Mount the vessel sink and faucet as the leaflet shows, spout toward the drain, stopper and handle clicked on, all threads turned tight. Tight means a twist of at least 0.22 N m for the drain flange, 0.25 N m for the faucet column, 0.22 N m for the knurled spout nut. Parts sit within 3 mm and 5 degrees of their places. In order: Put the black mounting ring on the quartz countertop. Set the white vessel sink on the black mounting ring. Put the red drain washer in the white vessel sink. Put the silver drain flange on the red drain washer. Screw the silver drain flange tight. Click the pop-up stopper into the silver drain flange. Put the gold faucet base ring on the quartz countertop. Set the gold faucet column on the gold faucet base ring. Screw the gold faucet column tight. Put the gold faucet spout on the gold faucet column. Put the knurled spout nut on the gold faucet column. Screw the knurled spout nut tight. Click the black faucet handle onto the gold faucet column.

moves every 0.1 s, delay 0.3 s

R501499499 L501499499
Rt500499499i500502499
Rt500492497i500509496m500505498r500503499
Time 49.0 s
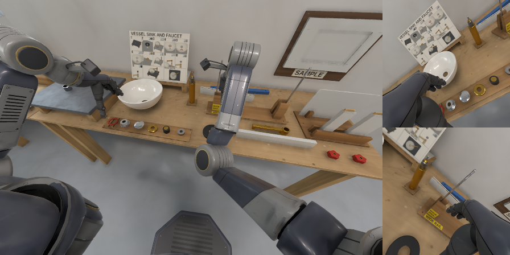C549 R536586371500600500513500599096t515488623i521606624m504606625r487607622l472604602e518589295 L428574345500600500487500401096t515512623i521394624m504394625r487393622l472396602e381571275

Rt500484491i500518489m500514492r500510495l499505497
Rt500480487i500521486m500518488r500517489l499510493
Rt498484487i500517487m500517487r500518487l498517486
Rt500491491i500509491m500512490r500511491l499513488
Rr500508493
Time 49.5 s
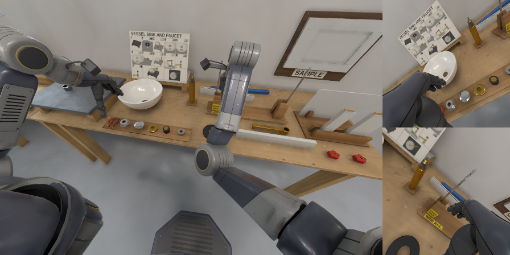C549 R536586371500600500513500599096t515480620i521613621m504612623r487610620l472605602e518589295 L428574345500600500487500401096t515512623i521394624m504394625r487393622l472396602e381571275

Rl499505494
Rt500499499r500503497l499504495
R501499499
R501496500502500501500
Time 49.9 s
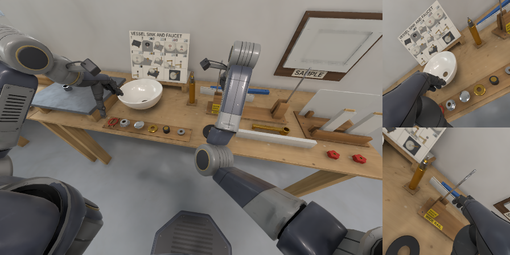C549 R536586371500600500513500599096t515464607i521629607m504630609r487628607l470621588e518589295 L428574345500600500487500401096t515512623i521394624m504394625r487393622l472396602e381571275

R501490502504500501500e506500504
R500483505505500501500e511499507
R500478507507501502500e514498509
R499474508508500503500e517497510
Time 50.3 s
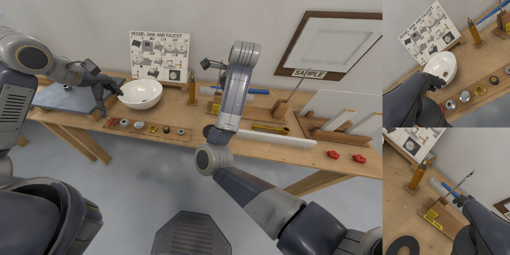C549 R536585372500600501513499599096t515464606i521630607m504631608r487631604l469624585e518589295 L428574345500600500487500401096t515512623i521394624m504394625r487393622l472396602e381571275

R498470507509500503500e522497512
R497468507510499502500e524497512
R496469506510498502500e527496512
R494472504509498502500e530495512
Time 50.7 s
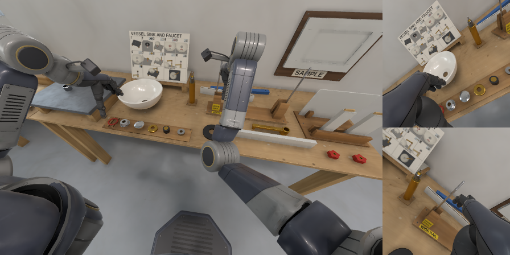C549 R535576375497599511513490599096t515464606i521630607m504631608r487631604l469624584e524588298 L428574345500600500487500401096t515512623i521394624m504394625r487393622l472396602e381571275

R493476502507498501500e533495511
R492482500506497501500e536494510
R492490499503497500500e538494508
R492498498501497499500e538493506
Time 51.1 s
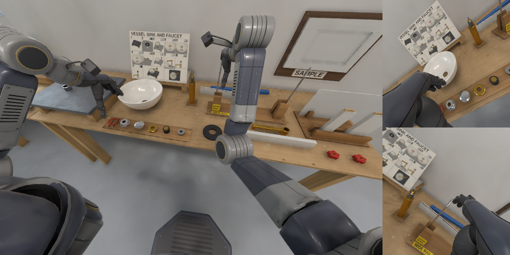C549 R533563379495597525512476596096t515464606i521630607m504631608r487631604l469624584e536587304 L428574345500600500487500401096t515512623i521394624m504394625r487393622l472396602e381571275

R494506496498497499500e538492504
R497514495496498499500e538494501
R501522495494500499500e536494499
R504526494492501499500e533492498
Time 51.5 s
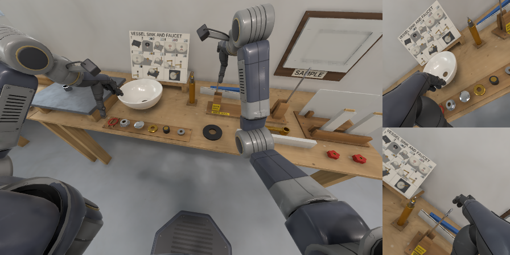C549 R529558379495595529507471595096t515464606i521630607m504631608r487631604l469624584e552584307 L428574345500600500487500401096t515512623i521394624m504394625r487393622l472396602e381571275

R507528493491501499500e532492496
R510530492490502499500e529493495
R511529491490503499500e525493495
R512526492491503499500e521494495
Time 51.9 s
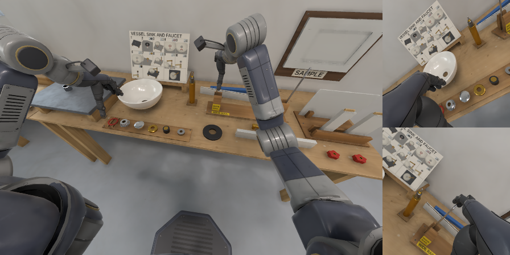C549 R528567377497598521506479598096t515464606i521630607m504631608r487631604l469624584e568581307 L428574345500600500487500401096t515512623i521394624m504394625r487393622l472396602e381571275

R511522493493503499500e517496495
R509517493494503499500e513496496
R507511494496502500500e508496498
R505506497498501500500
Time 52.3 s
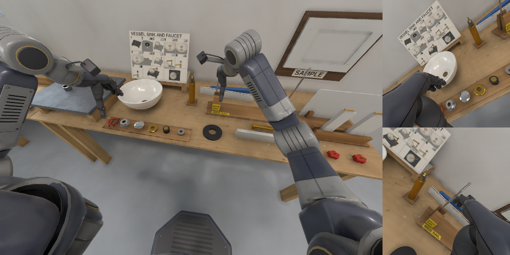C549 R533580374499600506510494599096t515464606i521630607m504631608r487631604l469624584e580578305 L428574345500600500487500401096t515512623i521394624m504394625r487393622l472396602e381571275

hold
hold
hold
hold
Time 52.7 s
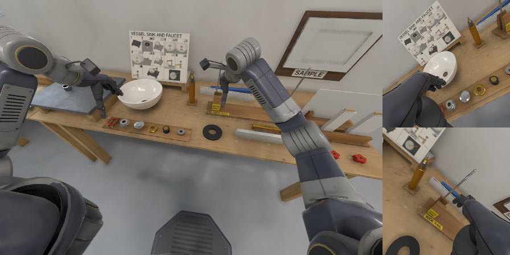C549 R536586372500600500513500599096t515464606i521630607m504631608r487631604l469624584e584577303 L428574345500600500487500401096t515512623i521394624m504394625r487393622l472396602e381571275

hold
R501499498
R501498497
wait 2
R500505498500499500500t500502502i500498502m500498502r500498502l501498503
R499513496500497500500t500508508i500490509m500489509r500490509l502491510
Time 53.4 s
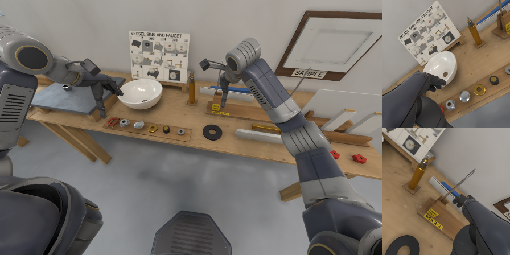C549 R536586371500600500513500599096t515464606i521630607m504631608r487631604l469624584e584577303 L428574345500600500487500401096t515512623i521394624m504394625r487393622l472396602e381571275

R498525493500494499500t500512510i500488510m500487510r500488510l502489511
R496535490500492499500t500511508i500488509m500488508r500488509l501496505
R494544488500490499500t500508505m500494504r500494504l501497503e509529484
R494549488501489499500t500503502i500497501m500499500r500497502e509530481
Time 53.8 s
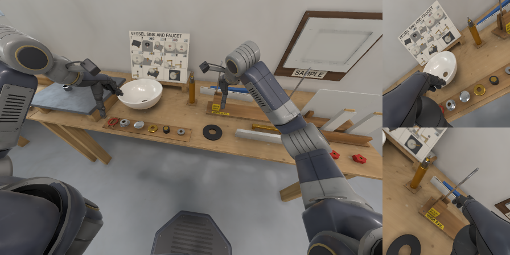C549 R535589371500600500511500599096t515466609i521627610m504628611r487628607l470621588e584579302 L428574345500600500487500401096t515512623i521394624m504394625r487393622l472396602e381571275

R494547488501490499500t501516506i500488504m500494501e507529481
R495540489500492499500t500497497i500501500m500500501
R497528492500494499500t500497498i500503499
R498516495500496500500t500507502i500499501m500499501
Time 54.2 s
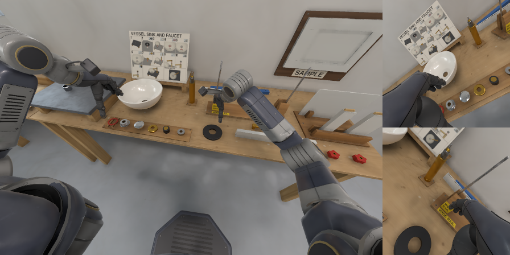C549 R533607366503600500496500600096t515478618i521615618m504616619r487617616l472614595e588591296 L428574345500600500487500401096t515512623i521394624m504394625r487393622l472396602e381571275

R499507497t501530507i499484504m500491501
Rt500499500i500501500m500499500
Rt500487495i500508497m500504499
Rt500481494
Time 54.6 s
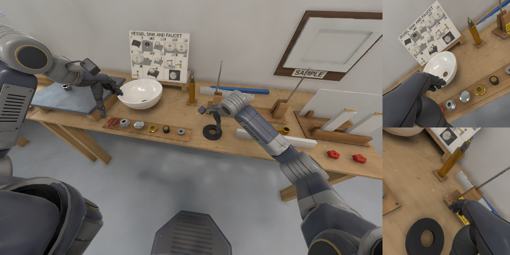C549 R531620363504600501487500599096t515481619i521614619m504615620r487616616l472614596e589599290 L428574345500600500487500401096t515512623i521394624m504394625r487393622l472396602e381571275

R501500499
R501505499501500500500
R501512499
R501520500
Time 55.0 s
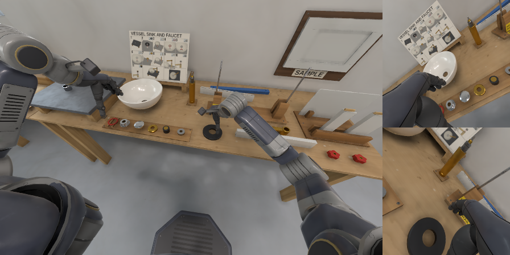C549 R531621363504600501487500599096t515481618i521615619m504615620r487616616l472614596e589600290 L428574345500600500487500401096t515512623i521394624m504394625r487393622l472396602e381571275

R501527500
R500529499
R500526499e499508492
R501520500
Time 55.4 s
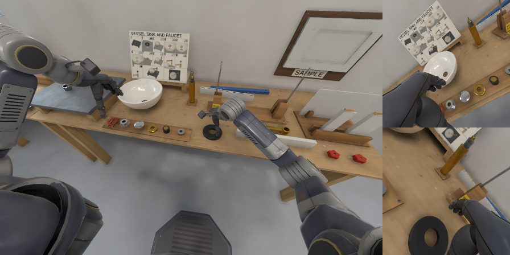C549 R531626363504600502487499599096t515478618i521616618m504616620r487616616l472614596e589603288 L428574345500600500487500401096t515512623i521394624m504394625r487393622l472396602e381571275

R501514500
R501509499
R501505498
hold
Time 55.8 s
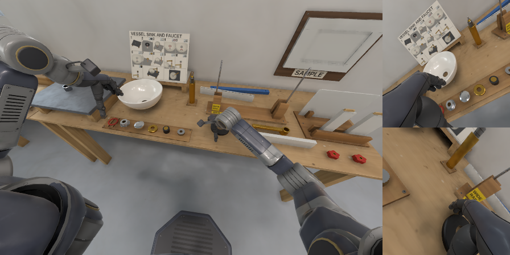C549 R531638364504600502486499599096t515478618i521616618m504616620r487616616l472613596e588607284 L428574345500600500487500401096t515512623i521394624m504394625r487393622l472396602e381571275

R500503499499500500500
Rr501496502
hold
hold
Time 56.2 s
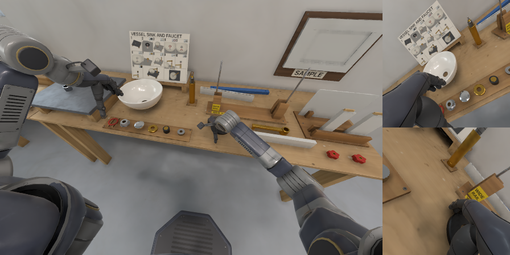C549 R531640364504600503486498599096t515478618i521616618m504616620r487619615l472613596e588608283 L428574345500600500487500401096t515512623i521394624m504394625r487393622l472396602e381571276

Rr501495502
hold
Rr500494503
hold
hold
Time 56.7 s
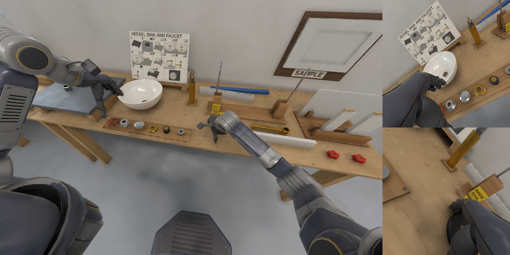C549 R531640364504600504486497599096t515478618i521616618m504616620r487619615l472613596e588608283 L428574345500600500487500401096t515512623i521394624m504394625r487393622l472396602e381571276

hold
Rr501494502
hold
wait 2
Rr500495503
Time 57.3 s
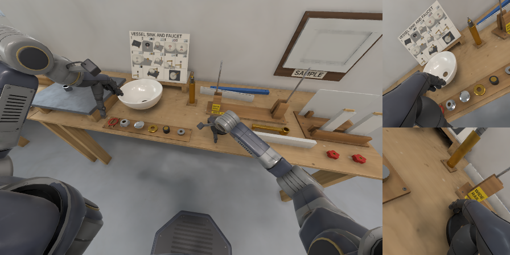C549 R531640364504600504486497599096t515478618i521616618m504616620r488617616l472613596e588608283 L428574345500600500487500401096t515512623i521394624m504394625r487393622l472396602e381571276

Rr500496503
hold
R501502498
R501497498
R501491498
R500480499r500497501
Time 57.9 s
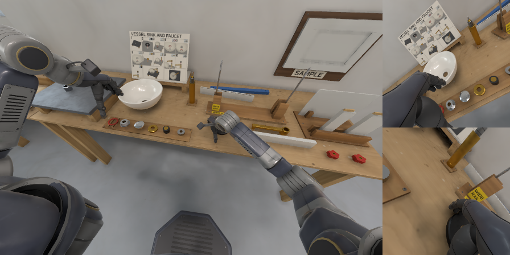C549 R531640364504600504486497599096t515478618i521616618m504616620r488616617l472613596e588609283 L428574345500600500487500401096t515512623i521394624m504394625r487393622l472396602e381571276

R501472499499501500500r500501499
R502476500500506500500r500504498
R504484501500510500500
R506492503500514500500e496493509
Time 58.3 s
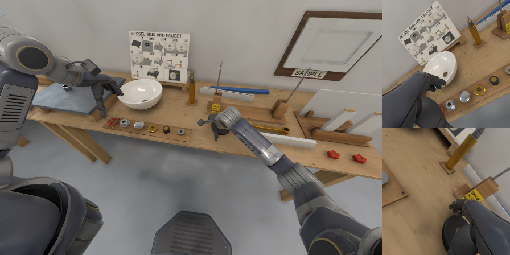C549 R531634364504600502487498599096t515478618i521616618m504616620r488612618l472613596e588607284 L428574345500600500487500401096t515512623i521394624m504394625r487393622l472396602e381571275

R508497504500517500500
R507499504500518500500
R508499504500518500500
R508500504500518500500
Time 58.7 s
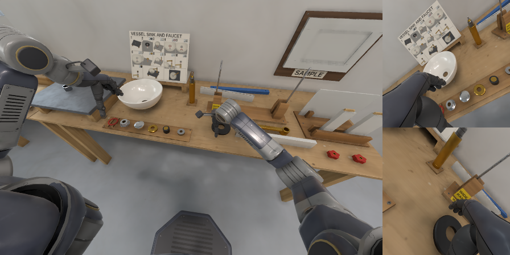C549 R533628365504600501504499600096t515478618i521616618m504616620r488616616l472613596e587603288 L428574345500600500487500401096t515512623i521394624m504394625r487393622l472396602e381571275

R508500504500518500500
R507499504500518500500
R507499504500518500500
R508500504500518500500
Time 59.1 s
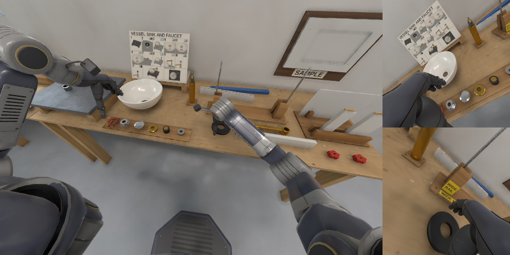C549 R536628367504600500532499595096t515478618i521616618m504616620r488616616l472613596e583602292 L428574345500600500487500401096t515512623i521394624m504394625r487393622l472396602e381571275

R508500504501518500500e490492509
R508499504501518500500
R508499504500518500500
R508499504500518500500
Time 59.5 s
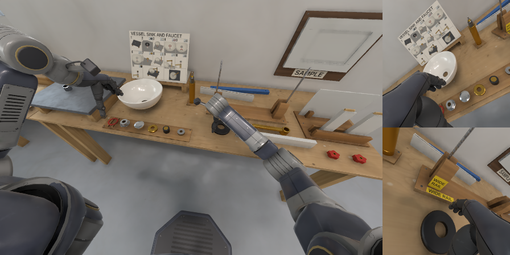C549 R539628369504600499557499582096t515478618i521616618m504616620r488616616l472613596e577601295 L428574345500600500487500401096t515512623i521394624m504394625r487393622l472396602e381571275

R507500504500518500500
R507502504500517500500
R507505503500515500500
R505514502500510500500
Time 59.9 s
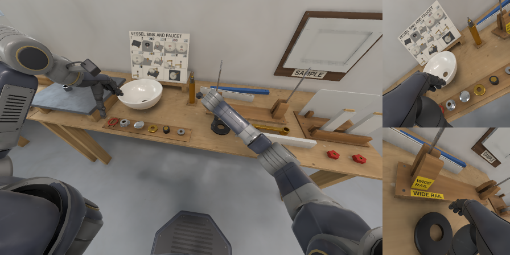C549 R542628371503600498575499566096t515478618i521616618m504616620r488616616l472613596e572598299 L428574345500600500487500401096t515512623i521394624m504394625r487393622l472396602e381571275

R503521501500505499500
R501523500500502500500
R501520499
R501513499
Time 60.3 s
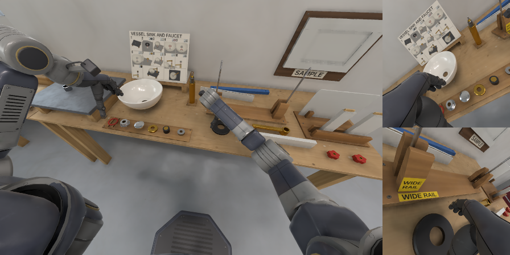C549 R544633373503600497588499547096t515478618i521616618m504616620r488616616l472613596e567596301 L428574345500600500487500401096t515512623i521394624m504394625r487393622l472396602e381571275

R501506499
hold
R500500499
hold
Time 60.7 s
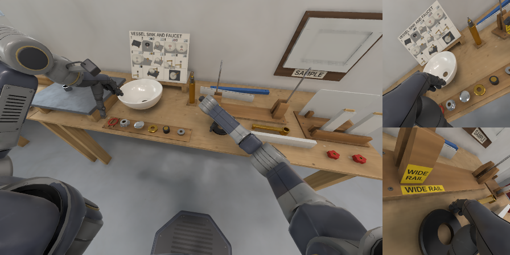C549 R544641373503600497589499546096t515478618i521616618m504616620r488616616l472613596e566599299 L428574345500600500487500401096t515512623i521394624m504394625r487393622l472396602e381571275

hold
Rt500504502i500495503m500496503r500495503l500496503
Rt500504503m500495503r500494503l500495504
Ri500494503m500494503r500494503
R501500498500500500500i500494503m500493503r500495503l500496503
Rt500506503m500493503r500496502l500493505
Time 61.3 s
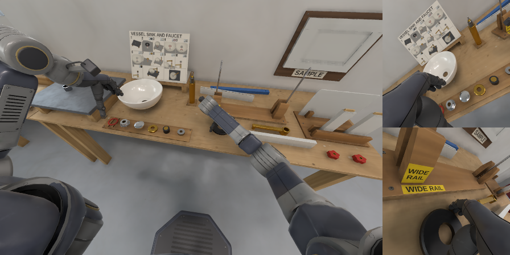C549 R544641373503600497589499547096t515479618i521615619m504616620r488615617l472613596e566600299 L428574345500600500487500401096t515512623i521394624m504394625r487393622l472396602e381571275

Rt500506503i500496502m500494503r500495501
Rt500507503i500496502m500493503r499495500
Rt500503501m500493502r499494500
Ri500501499m500492501r500494500
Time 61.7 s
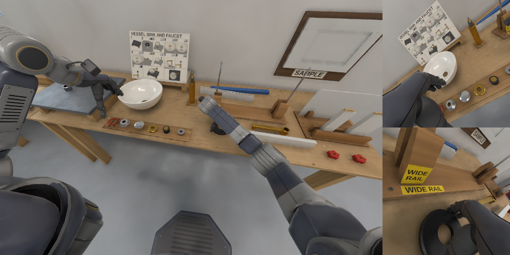C549 R544640373503600498589498547096t515482621i521607623m504612623r488608621l472606601e566599299 L428574345500600500487500401096t515512623i521394624m504394625r487393622l472396602e381571275

Rm500492501r500494500
Rr500499500l500503498
Rm500495501
hold
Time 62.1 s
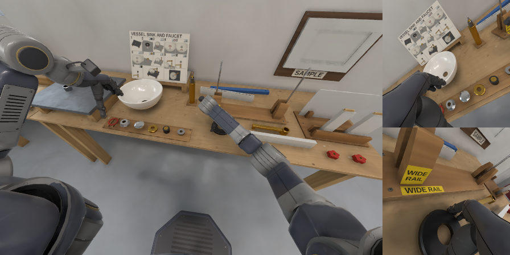C549 R545640373504600498589498546096t515483621i521606624m504609624r487601621l472602603e566599299 L428574345500600500487500401096t515512623i521394624m504394625r487393622l472396602e381571275

Rl500502499
Ri500501500m500501500r500501501l500502499
Rt500510503i500495502m500499500
Rt500516505i500492503m500497501r501500500l500498501
Rt500519505i500488503m500495501r501498500
R501503499m500494501
Rr500497501l500501499
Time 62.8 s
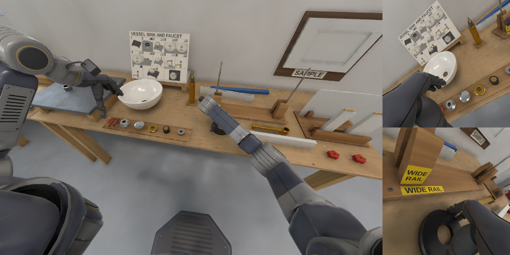C549 R544640373504600498589498547096t515484622i521606624m504609624r487602622l472607601e566599299 L428574345500600500487500401096t515512623i521394624m504394625r487393622l472396602e381571275

Ri499490503m500497501r500497501l500502499
hold
hold
Rt501518504i500494502r499507498l497503498
Rl496502499
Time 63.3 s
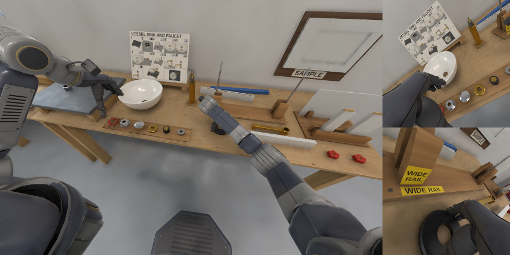C549 R545640374504600498589498546096t515485622i521605624m504606624r487601622l472606601e566599299 L428574345500600500487500401096t515512623i521394624m504394625r487393622l472396602e381571276

Ri500492502r498507498
Rt501516504m501498501r499507498l498502499
Rt501515504i499490503r499507498
Rr500507497l500502498
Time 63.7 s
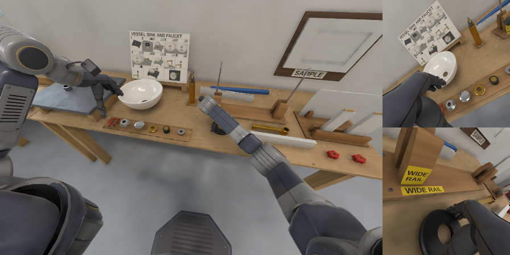C549 R544640374504600498588498547096t515487623i521607624m504607624r487606621l469608600e566599299 L428574345500600500487500401096t515512623i521394624m504394625r487393622l472396602e381571276

Rr500507497
Rr500507497
hold
hold
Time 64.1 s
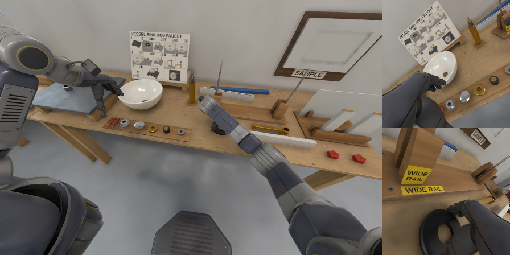C549 R544640373503600498589498546096t515487623i521607624m504607624r485614618l467609599e566599299 L428574345500600500487500401096t515512623i521394624m504394625r487393622l472396602e381571276

R501502499
R501500499
R501497499
R501492499r499507496l499502499
R501487499
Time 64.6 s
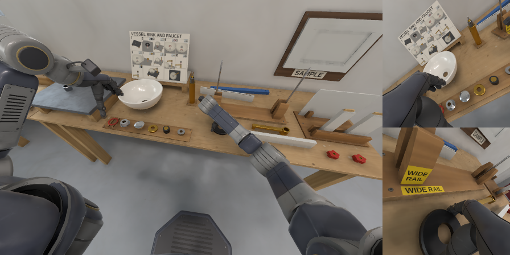C549 R544640373503600497589498546096t515487623i521607624m504607624r485621615l468608600e566599299 L428574345500600500487500401096t515512623i521394624m504394625r487393622l472396602e381571276

R501485498i499491503r499506496e503492504
R501487498r499505497l499502498
R501491499
Rm501497501
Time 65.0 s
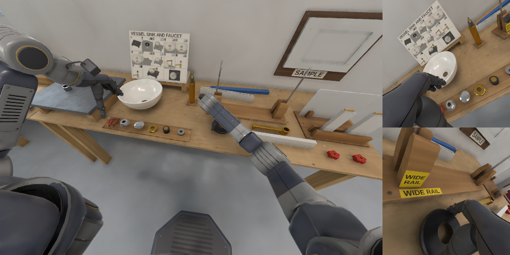C549 R544637373503600497589499546096t515488623i521607624m504608625r485627612l468609599e566598299 L428574345500600500487500401096t515512623i521394624m504394625r487393622l472396602e381571275

hold
hold
R498498497500498500500
R494496496500496500500
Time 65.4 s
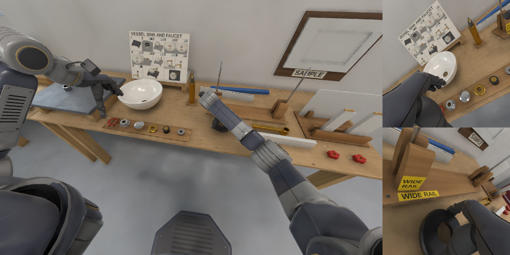C549 R544633373503600497589499546096t515488623i521607624m504608625r484631609l467611597e567596301 L428574345500600500487500401096t515512623i521394624m504394625r487393622l472396602e381571275

R488494493500492500500
R482493491500489500500
R477491489500486500500
R474490488500484500500
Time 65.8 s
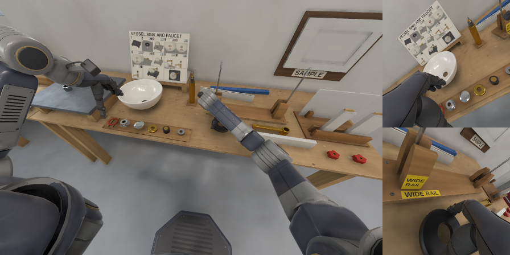C549 R542632372503600497586499550096t515488623i521607624m504608625r484632609l467611597e567597300 L428574345500600500487500401096t515512623i521394624m504394625r487393622l472396602e381571275

R473490487500483500500
R473490487500483500500
R474489487500483501500e501498501
R474489487500483501500
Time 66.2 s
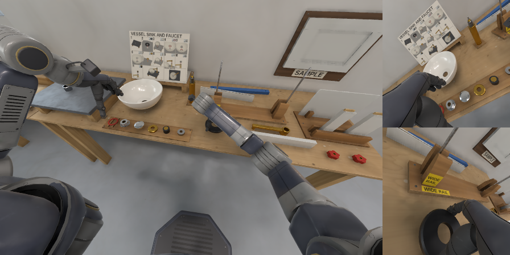C549 R532629368504600498573498568096t515488623i521607624m504608625r484632609l467611597e567598299 L428574345500600500487500401096t515512623i521394624m504394625r487393622l472396602e381571275

R474489487500483500500
R473489487500483500500
R473489487500483500500
R473490487500483500500
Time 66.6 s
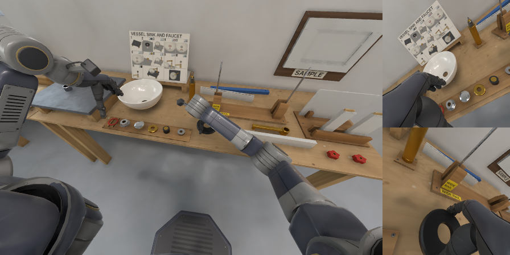C549 R521625363504600499555498583096t515488623i521607624m504608625r484632609l467611597e567598300 L428574345500600500487500401096t515512623i521394624m504394625r487393622l472396602e381571275

R473489487500484501500
R474489487500484501500e495494505
R477490488500485500500
R480492490500487500500
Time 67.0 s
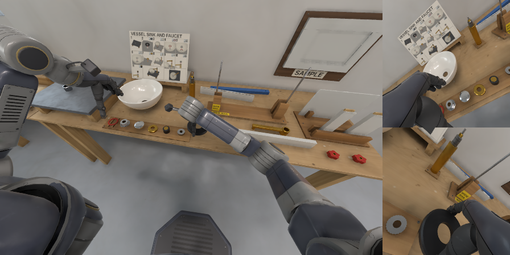C549 R509621358505600500532498595096t515488623i521607624m504608625r484632609l467611597e565598300 L428574345500600500487500401096t515512623i521394624m504394625r487393622l472396602e381571275

R486494493500491500500
R493496496500495500500
R497497497
R499498498500499501500
